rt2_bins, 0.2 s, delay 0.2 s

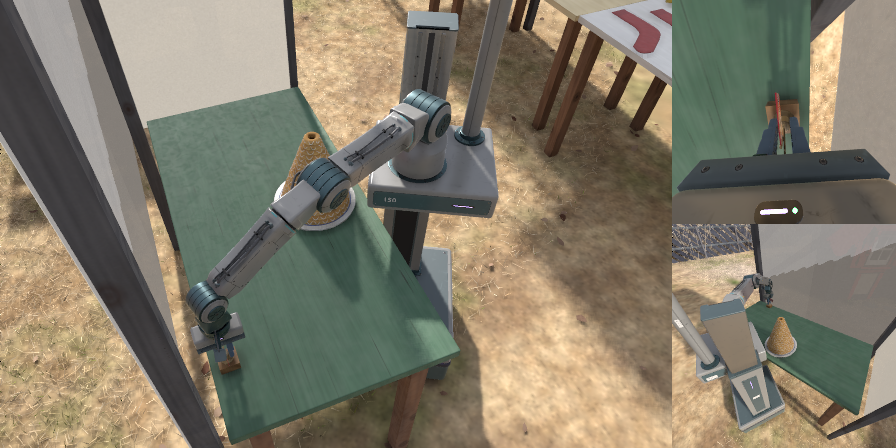R 623 -429 50, 0 1 -100, 50 -86 -1, 17. Base. Camera 1192 -80 1207, -66 -9 -75, -13 99 0

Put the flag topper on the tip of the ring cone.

0 119 130 148 128 128 128 223 128 128 128
